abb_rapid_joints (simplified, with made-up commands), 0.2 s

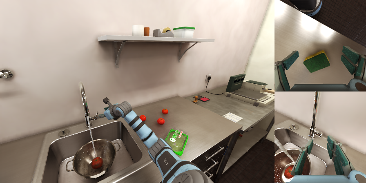R joints 35 42 94 -147 68 -4, 587 -451 159, 86 -14 -49, -4 -98 21, 44. L joints 69 0 46 0 -114 0, 551 212 66, 0 0 -100, 0 100 0, 120. Torso joints 347. Camera 73 -76 554, 53 -76 -38, -82 -57 0
T_ROB_R: MoveAbsJ [34.9,42.3,93.6,-147.5,68.0,-3.6], v10, fine, tool0;
T_ROB_R: g_MoveTo 43.7;
T_ROB_L: MoveAbsJ [68.5,0.0,45.9,0.0,-114.5,0.0], v10, fine, tool0;
T_ROB_L: g_MoveTo 120.0;
Set_torso [346.8];

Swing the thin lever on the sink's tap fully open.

T_ROB_R: MoveAbsJ [35.4,44.8,96.2,-144.7,73.4,-2.4], v100, fine, tool0;
T_ROB_L: MoveAbsJ [68.5,0.0,45.8,0.0,-114.4,0.0], v10, fine, tool0;
